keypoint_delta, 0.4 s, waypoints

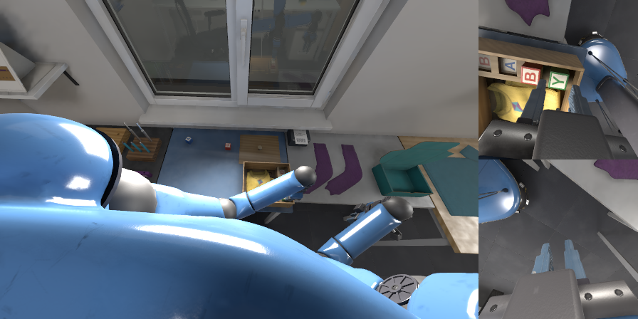R 509 753 110, 0 100 0, 75 0 66, 22. L 237 755 222, 0 100 0, -5 0 -100, 38. Base. Camera 874, 0 88 48, 100 0 0

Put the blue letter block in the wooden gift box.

R500500500 L439498543512501496483501504 B500500500
